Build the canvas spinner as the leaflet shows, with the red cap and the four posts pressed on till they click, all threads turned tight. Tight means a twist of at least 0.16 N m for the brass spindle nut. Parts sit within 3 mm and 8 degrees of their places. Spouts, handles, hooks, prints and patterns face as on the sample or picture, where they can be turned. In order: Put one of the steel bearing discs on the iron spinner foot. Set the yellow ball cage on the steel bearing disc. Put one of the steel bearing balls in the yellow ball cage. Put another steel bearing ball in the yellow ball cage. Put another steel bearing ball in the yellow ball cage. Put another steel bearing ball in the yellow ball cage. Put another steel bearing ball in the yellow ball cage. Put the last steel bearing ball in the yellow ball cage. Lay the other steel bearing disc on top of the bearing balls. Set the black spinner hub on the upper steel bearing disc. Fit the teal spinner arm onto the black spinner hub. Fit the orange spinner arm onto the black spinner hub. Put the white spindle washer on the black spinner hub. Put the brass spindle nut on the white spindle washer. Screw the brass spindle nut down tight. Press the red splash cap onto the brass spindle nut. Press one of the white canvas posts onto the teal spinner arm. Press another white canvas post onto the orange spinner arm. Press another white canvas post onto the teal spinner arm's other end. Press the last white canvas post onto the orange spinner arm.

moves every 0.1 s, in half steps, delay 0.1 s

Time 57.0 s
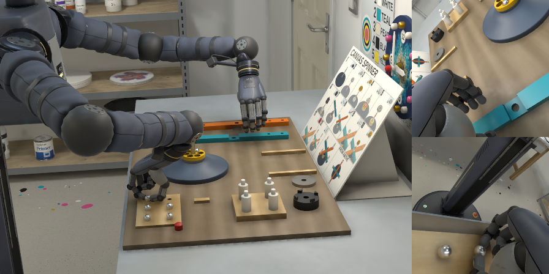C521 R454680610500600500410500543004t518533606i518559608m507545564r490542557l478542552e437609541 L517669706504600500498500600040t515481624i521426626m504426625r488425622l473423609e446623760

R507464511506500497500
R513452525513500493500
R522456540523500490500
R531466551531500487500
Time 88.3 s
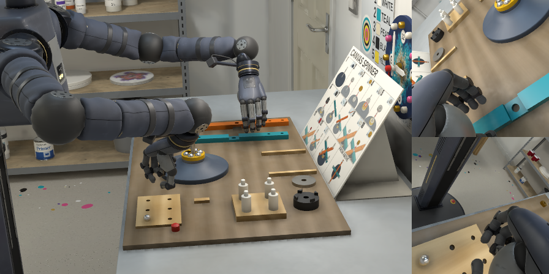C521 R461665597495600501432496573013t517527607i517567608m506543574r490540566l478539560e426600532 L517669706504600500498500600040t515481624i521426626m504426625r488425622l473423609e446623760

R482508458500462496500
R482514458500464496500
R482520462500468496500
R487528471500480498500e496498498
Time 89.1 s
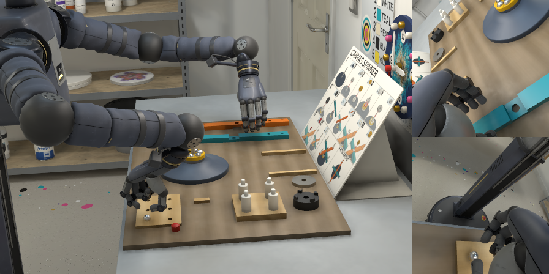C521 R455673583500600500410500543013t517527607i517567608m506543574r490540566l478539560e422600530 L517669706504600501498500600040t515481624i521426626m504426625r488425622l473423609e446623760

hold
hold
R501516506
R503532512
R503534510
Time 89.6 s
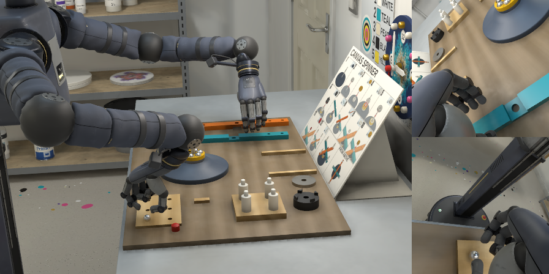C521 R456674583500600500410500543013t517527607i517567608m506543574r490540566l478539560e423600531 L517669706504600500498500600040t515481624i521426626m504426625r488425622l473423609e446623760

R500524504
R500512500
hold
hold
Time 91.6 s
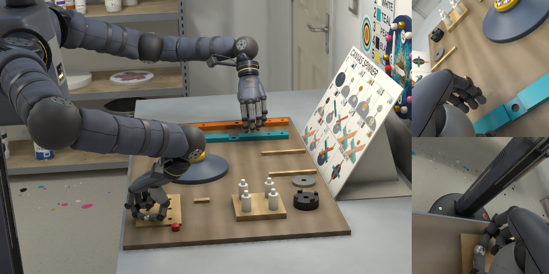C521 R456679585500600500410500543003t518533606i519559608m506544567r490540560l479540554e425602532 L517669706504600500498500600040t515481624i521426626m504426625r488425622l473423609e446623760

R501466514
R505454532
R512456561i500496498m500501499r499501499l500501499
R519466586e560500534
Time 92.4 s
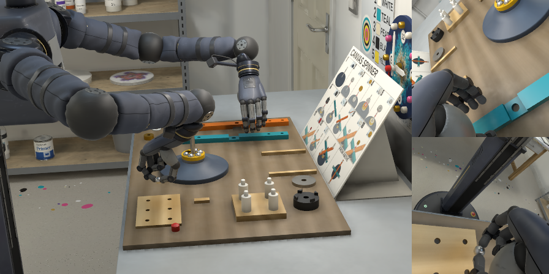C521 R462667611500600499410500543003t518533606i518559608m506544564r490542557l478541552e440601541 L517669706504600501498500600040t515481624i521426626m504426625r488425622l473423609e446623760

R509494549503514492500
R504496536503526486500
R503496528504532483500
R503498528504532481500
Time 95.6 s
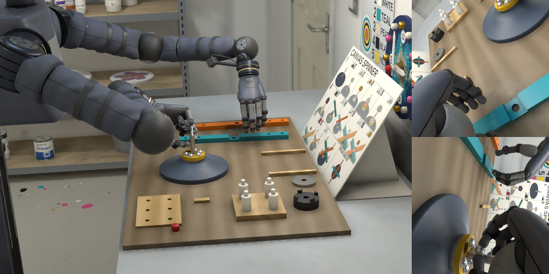C521 R478664656554566447570500572003t518533606i518559607m506544564r490542557l478541552e462629588 L517669706504600500498500600040t515481624i521426626m504426625r488425622l473423609e446623760

hold
hold
R502504500
R504510500
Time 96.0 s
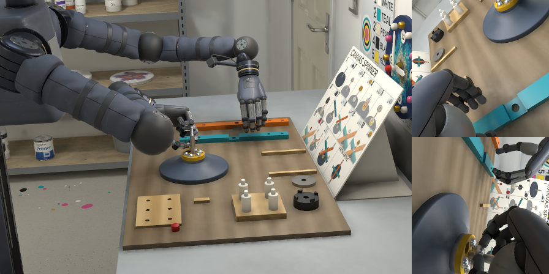C521 R478664656554566447570499571003t518533606i518559607m506544564r490543557l478541552e462629588 L517669706504600500498500600040t515481624i521426626m504426625r488425622l473423609e446623760

R502512498
R500510498t499501499i500497498
R500506500t500501500i500499500
Rt500499500i500501500
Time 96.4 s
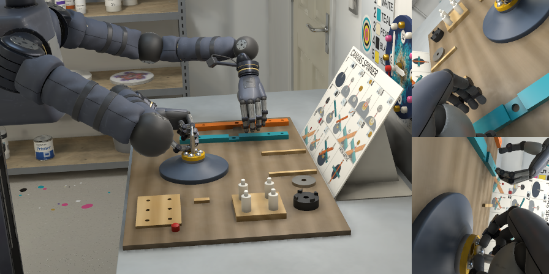C521 R479667656554565447570499571004t518533606i518559607m506544564r490543557l478541552e461630588 L517669706504600500498500600040t515481624i521426626m504426625r488425622l473423609e446623760

Rt500498500i500502500
Rt500496500i500503500
Rt500496500i500503500
Rt500498500i500503500m500499503r500500502l500499502
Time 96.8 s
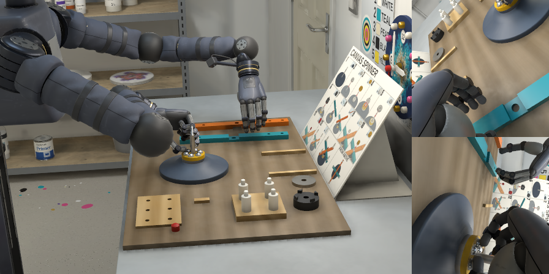C521 R479667656554566447570499571008t518530607i518562608m506544564r490543557l478541552e461630588 L517669706504600500498500600040t515481624i521426626m504426625r488425622l473423609e446623760

hold
Rm500499504r500498503
Ri499501500m500500505r500498504l500500502
Rt499500500m500500505r500499504
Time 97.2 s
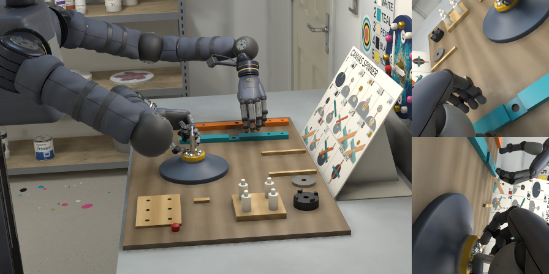C521 R479667656554566447570499571010t518528607i518564608m506543568r490541560l478540554e461630588 L517669706504600500498500600040t515481624i521426626m504426625r488425622l473423609e446623760

Rm500500504r500500504
Rm500500503r500500502l500500502
Rr500500502
R500498500
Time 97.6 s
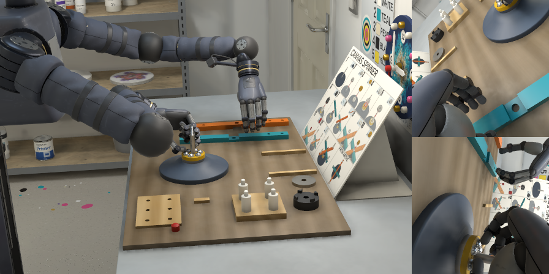C521 R479667656554566447570499571010t517528607i517565608m506543573r490541564l478540556e461630588 L517669706504600500498500600040t515481624i521426626m504426625r488425622l473423609e446623760

R500484500l501500502
R500466500
R498444500
R500426500l500499501e517466508
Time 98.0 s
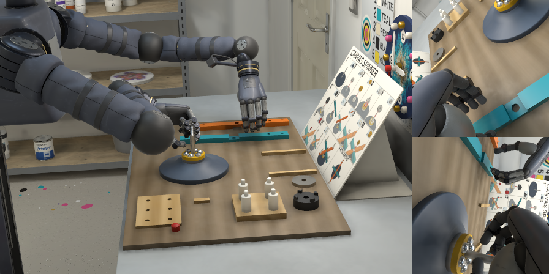C521 R479662656554566447570499571010t517528607i517565608m506543574r490541566l478540558e462629588 L517669706504600500498500600040t515481624i521426626m504426625r488425622l473423609e446623760

R500424500e519462510
R500430500e525438511
R500446500e525430511
R500464500e519440508
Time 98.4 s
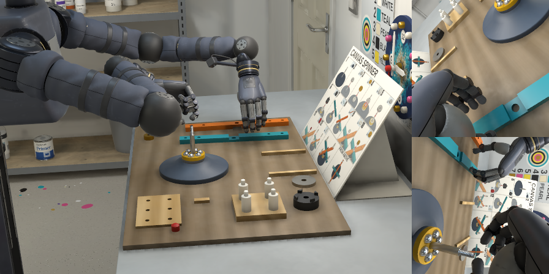C521 R479646656554566448570499571010t517528607i517565608m506543574r490541566l478540559e466619590 L517668706504600500498500600040t515481624i521426626m504426625r488425622l473423609e446623760

R498484500e510468503
R500494500
hold
hold
hold
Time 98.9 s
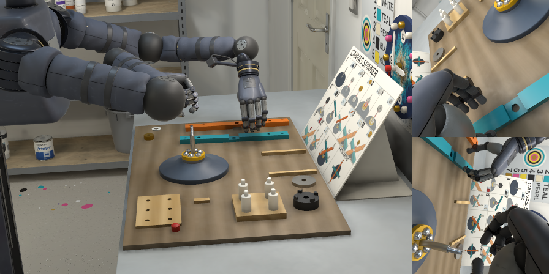C521 R479643656554566447570499571010t517528607i517565608m506543574r490541566l478539559e468611591 L517669706504600500498500600040t515481624i521426626m504426625r488425622l473423609e446623760

Rt500498504i499504506
Rt500487513i497516515
Rt500472517i497531516
Rt499466512i499533508
Rt499473503
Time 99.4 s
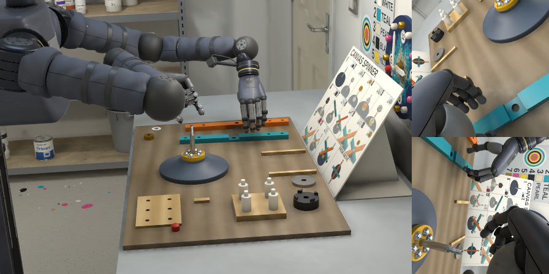C521 R479643656554566447570499571044t517508623i514591625m506543574r490541566l478539559e468611591 L517669706504600500498500600040t515481624i521426626m504426625r488425622l473423609e446623760

Rt498486498i501508498
hold
hold
hold
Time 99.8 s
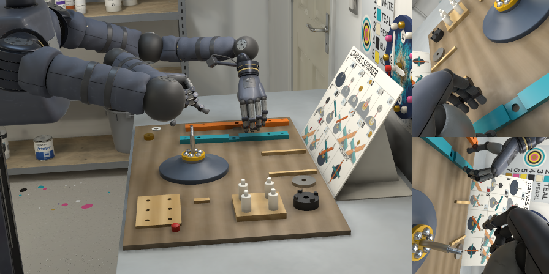C521 R479643656554566447570499571069t515488623i515601625m506543574r490541566l478539559e468611591 L517669706504600500498500600040t515481624i521426626m504426625r488425622l473423609e446623760

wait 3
R500498498t500503501i500501500
R500486498t500514501i500492500e504484498
R502476498502500502500t500516501i500489500e506470495
R504478498511500511500t499513500i500490499e501468476
R504488496518498522500t499504500i500497500l501500500e493476456
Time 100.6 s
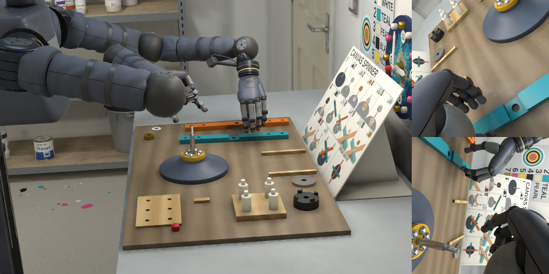C521 R479640656554566448570499571053t516500624i515593626m506543574r490541566l478539559e469608590 L517669706504600500498500600040t515481624i521426626m504426625r488425622l473423609e446623760

R505494493525498528500t500502500i500498500e486488443
R505498491527498527500i500499500
R503500494527496527500
R504500496525496528500
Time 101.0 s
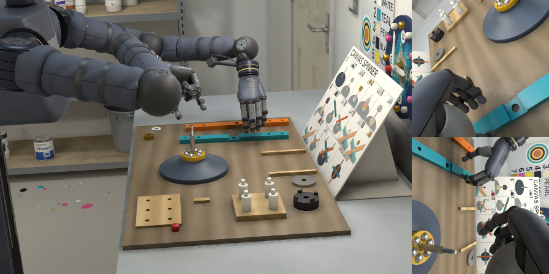C521 R480639655541583461569500572046t515505624i515588625m506543574r490541566l479540559e466605579 L517669706504600500498500600040t515481624i521426626m504426625r488425622l473423609e446623760

R506500495525498530500
R506500495527498529500e470524447
R505500493527496527500
R505500493527496527500
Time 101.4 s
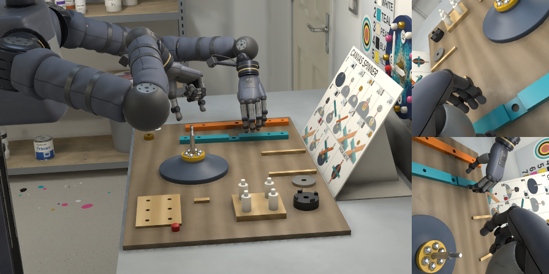C521 R480640655522595479567501574046t515505624i515588625m506543574r490541566l479540559e461609568 L517669706504600500498500600040t515481624i521426626m504426625r488425622l473423609e446623760

R506502495525498528500
R504504496525498528500
R504504496525498526500
R504508496520498522500
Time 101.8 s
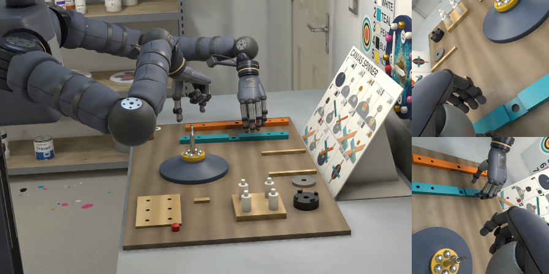C521 R480640654501600499566500575046t515505624i515588625m506543574r490541566l479540559e454613559 L517669706504600500498500600040t515481624i521426626m504426625r488425622l473423609e446623760

R502522496511498513500
R502532498
R500522500
hold
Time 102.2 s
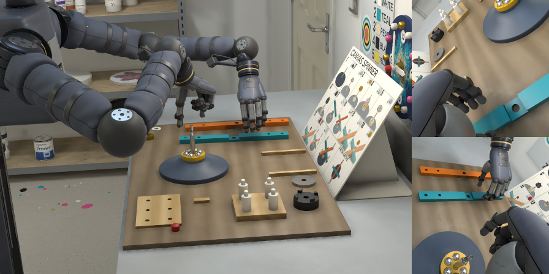C521 R480645654491599508565500576046t515505624i515588625m506543574r490541566l479540559e450617555 L517669706504600500498500600040t515481624i521426626m504426625r488425622l473423609e446623760

hold
hold
R500522500
R500544500
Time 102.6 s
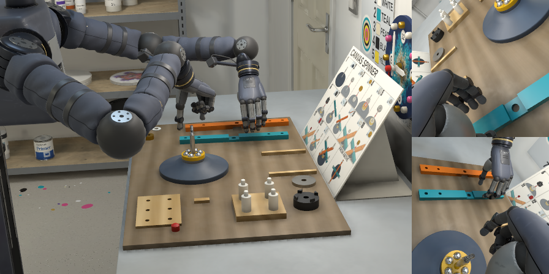C521 R480646654491599508565499576046t515505624i515588625m506543574r490541566l479540559e450617555 L517669706504600500498500600040t515481624i521426626m504426625r488425622l473423609e446623760

R500558500
R500560500
R500562500
R500556500
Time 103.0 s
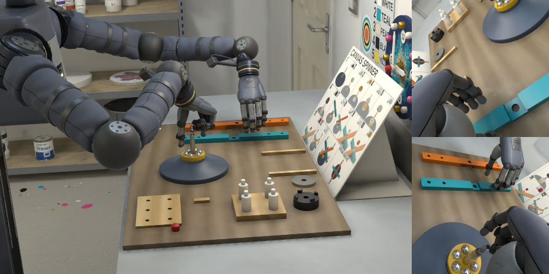C521 R480659654491599508565500576046t515505624i515588625m506543574r490541566l479540559e447622555 L517669706504600500498500600040t515481624i521426626m504426625r488425622l473423609e446623760

R498542500
R498526500
R500512500
hold
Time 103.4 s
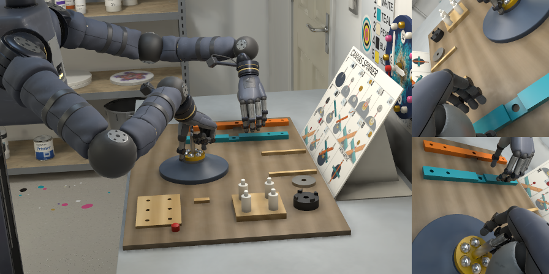C521 R480667654491599508565500576046t515505624i515588625m506543574r490541566l479540559e445627555 L517669706504600500498500600040t515481624i521426626m504426625r488425622l473423609e446623760

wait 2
Rt500505500i500494500
hold
Rt500505500i500494500
Rt500505500i500495500
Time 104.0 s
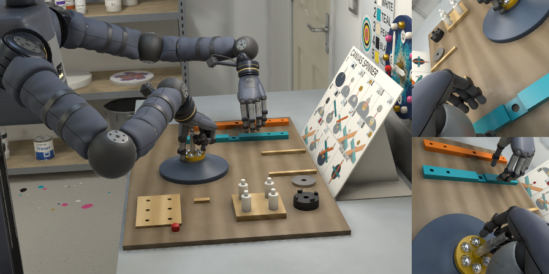C521 R480667654491599508565500576040t515508624i515584625m506543574r490541566l479540559e445627555 L517669706504600500498500600040t515481624i521426626m504426625r488425622l473423609e446623760

Ri500499500
Rt500503500i500496500
Rt500507500i501492500m500500498r500500498l500500499
Rt500511499i501487499m500500497r500500497l500500497
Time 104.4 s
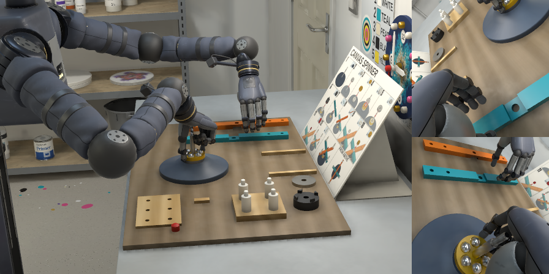C521 R480667654491599508565500576037t515510624i515582625m506543574r490541566l479540559e445627555 L517669706504600500498500600040t515481624i521426626m504426625r488425622l473423609e446623760

Rm500500497
Rt501512499i501487499m500500497r500500497l501500498
Rm500500497r500500497l501501498
Rm500500497l501501498
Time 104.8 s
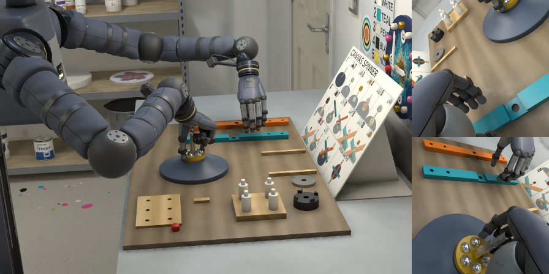C521 R480667654491599508565500576036t515511624i515581625m506543570r490540562l479540556e445627555 L517669706504600500498500600040t515481624i521426626m504426625r488425622l473423609e446623760

Rm500500497r500500497l500500498
R500500500500506500500m500500497l500500498
R500500500500516500500
R498500500500522500500m500500497r500501498l500501498
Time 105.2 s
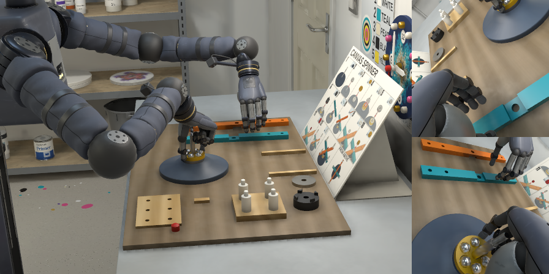C521 R480667654491599508567500574036t516511624i515580626m506543566r490540559l479540553e445627555 L517669706504600500498500600040t515481624i521426626m504426625r488425622l473423609e446623760

R498500500500524500500
R500500500500520500500t500506500i500494500m500500499
Rt501500500i500500501m500500502r500499501l500499501
Rt500498500i500501500
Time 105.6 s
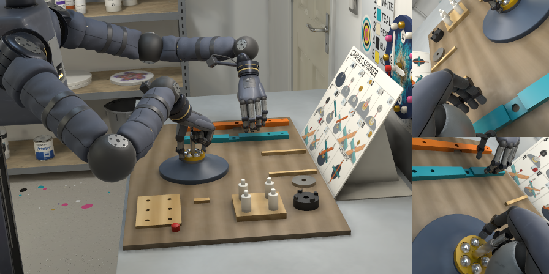C521 R480667654493599510578500563037t515510624i515581626m506543564r490541557l478541552e444629556 L517669706504600500498500600040t515481624i521426626m504426625r488425622l473423609e446623760

Rt500497500i500502500
Rt500496500i500503499
Rt500495500i500506500m500500502r500500502l501500502
Rt499498500m500500505r500500503l500500502
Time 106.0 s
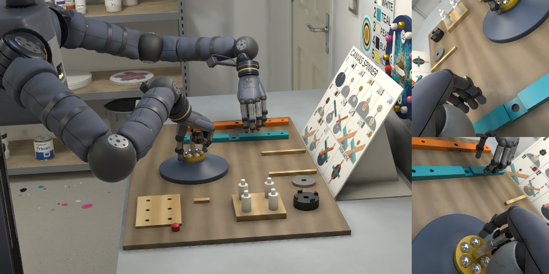C521 R480667654492599510578500563042t516507624i515584626m506543566r490540559l478540553e444629556 L517669706504600500498500600040t515481624i521426626m504426625r488425622l473423609e446623760

Ri500503500m500500506r500499503
Rm500500505r500500502l500500502
Rm500500503r500500502
Rm500500502r500500502l500500502
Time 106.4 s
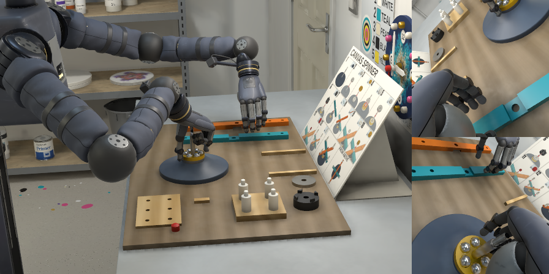C521 R480667654493599510578500563045t515505624i515588626m506543573r490540562l478540556e444629556 L517669706504600500498500600040t515481624i521426626m504426625r488425622l473423609e446623760

Rr500500502l500500502
Rr500500502
R504490498l500500502
R512472495r500501502l501499502
R537466486500498500500t500504500i500497500
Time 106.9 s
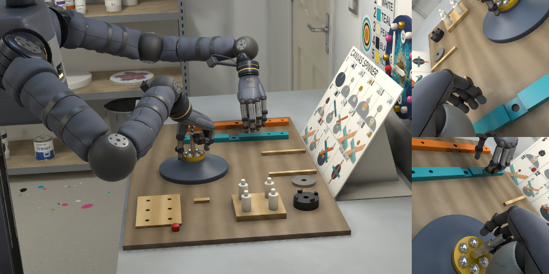C521 R481665654493599510578500563045t515505624i515588626m506543574r490540565l478540558e445629556 L517669706504600500498500600040t515481624i521426626m504426625r488425622l473423609e446623760

R570476473498496498500t501517499i501484499m500500498r500501499l501500499
R593486464498494498500t500507500i500494500m500501500r499500500l500500499
R601496461498492498500t500496500i500504500m500500501l500500501
R601502461498490498500r500500501
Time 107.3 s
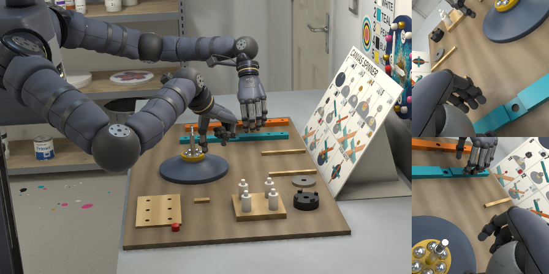C521 R497661648493599508575500566031t515515624i515579625m506544573r490540565l479539559e447624556 L517669706504600500498500600040t515481624i521426626m504426625r488425622l473423609e446623760

R601502461498492498500l500500501
R601502461498492496500e524484522
R599502462498492496500e527484527
R599504462498492496500e530488535
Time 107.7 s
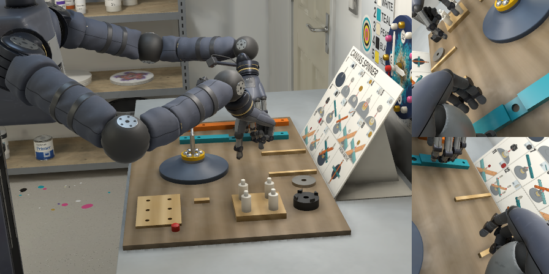C521 R519661639494600506571500571042t515507624i515586626m506543574r490540566l479539560e451621559 L517669706504600501498500600040t515481624i521426626m504426625r488425622l473423609e446623760

R601504461498492496500
R597512462496492496500
R591522464496492498500
R568532473
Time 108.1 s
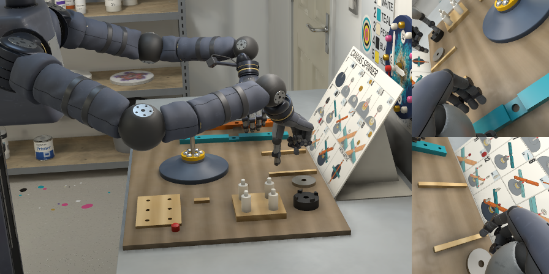C521 R540663631495600504566501575042t515507624i515586626m506543574r490540566l479539560e459619569 L517669706504600501498500600040t515481624i521426626m504426625r488425622l473423609e446623760

R537538484498498498500
R513532493
hold
R500502498
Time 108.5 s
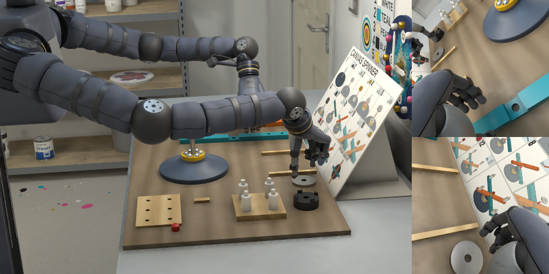C521 R547670628495600503565501576042t515507624i515586626m506543574r490540566l479539560e463619579 L517669706504600501498500600040t515481624i521426626m504426625r488425622l473423609e446623760

hold
hold
R500520498
R500538498
R498538500
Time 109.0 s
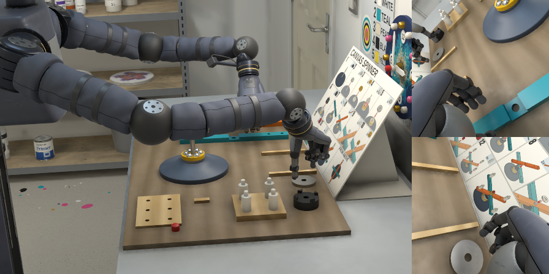C521 R548671628495600503565501576042t515507624i515586626m506543574r490540566l479539560e462620579 L517669706504600500498500600040t515481624i521426626m504426625r488425622l473423609e446623760

R498528502
R500516500
hold
Rt500506500i500495500
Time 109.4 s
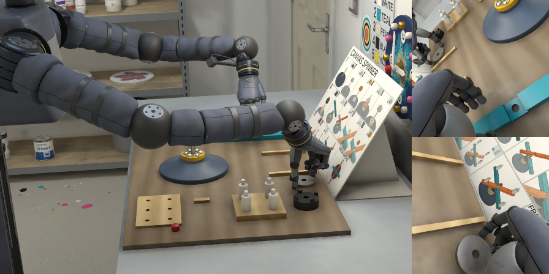C521 R548677628496600503565500576042t515507624i515586625m506543574r490540566l479539560e462623580 L517668706504600500498500600040t515481624i521426626m504426625r488425622l473423609e446623760

hold
Ri500495500
Rt500505500i500495500
hold
Rt501500500
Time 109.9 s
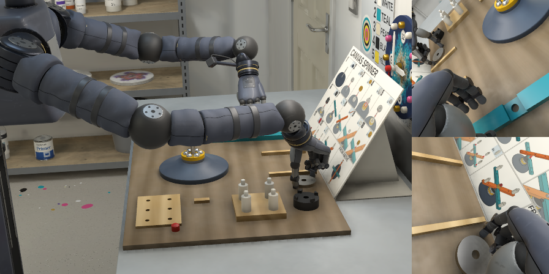C521 R548677628496600503565500576039t515510624i515584625m506543574r490540566l479539560e462623580 L517668706504600500498500600040t515481624i521426626m504426625r488425622l473423609e446623760

Ri500495500
hold
Ri500499500
Rt501507500i501493500m500500499r500500499l500500499
Rt501513499i501487499m500500497r500500497l501500497
Rt501517499i501483499
R498508498m500500497r500500497l501500497
R498506498t501516498i501482498m500500497r500500497
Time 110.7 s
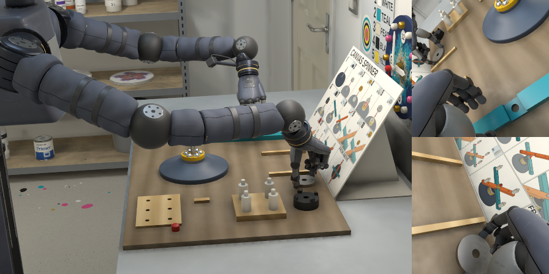C521 R548677628496600503565500576034t515514624i515582625m506543571r490540563l479539557e462623580 L517668706504600500498500600040t515481624i521426626m504426625r488425622l473423609e446623760

R498502496m500500497r500500497l500500498
R498500496m500500497r500500497l500500498
R500496496m500500497r500500497l500501498
R500492498
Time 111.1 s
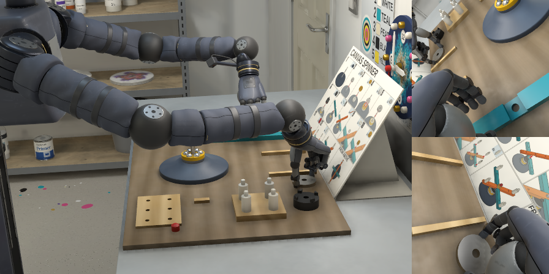C521 R547676628495600503565501576033t515514624i515582625m506543568r490540560l479539554e462622580 L517669706504600500498500600040t515481624i521426626m504426625r488425622l473423609e446623760

R500490500i502482498m500500497r500501498l500501498
R500490500
R498496500t501516497i502484497m500501498r499501498l500501498
R500496500m500501498r499501499
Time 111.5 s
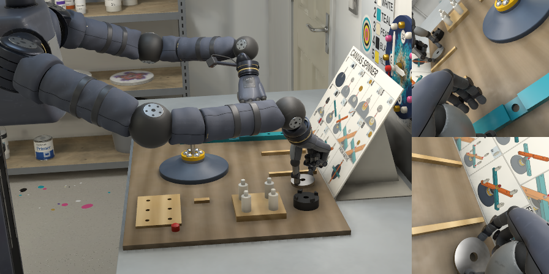C521 R547675628495600502565501576027t515517624i516576625m506544564r491541557l479541552e462622580 L517669706504600500498500600040t515481624i521426626m504426625r488425622l473423609e446623760

Rt501517497l500501499
Rm500501499r500502499
hold
R500490502
R498480500
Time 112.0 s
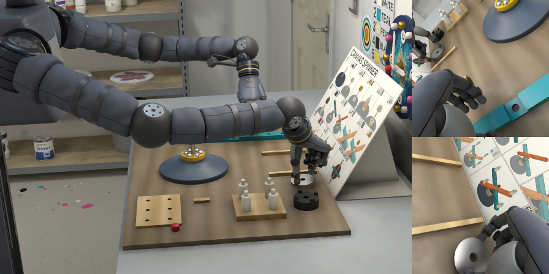C521 R548675628495600503565501576028t515517624i516576625m506545562r490543556l478542551e462622580 L517669706504600500498500600040t515481624i521426626m504426625r488425622l473423609e446623760

R492466503
R479452508e493482469
R461446514e487482455
R440446522e478488446
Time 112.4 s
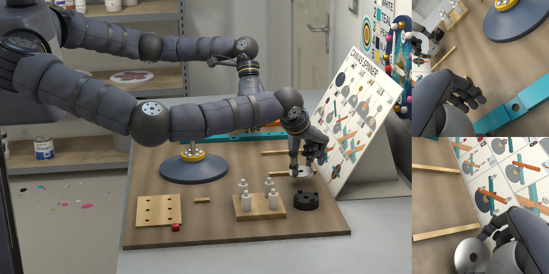C521 R546668629495600503565501576028t515517624i516576625m506545562r490543556l478542551e462619576 L518669706504600500498500600040t515481624i521426626m504426625r488425622l473423609e446623760

R424452528e474494446
R415458533t503518497i501485498e473494451
R411464535e473496457
R409464536e478492464
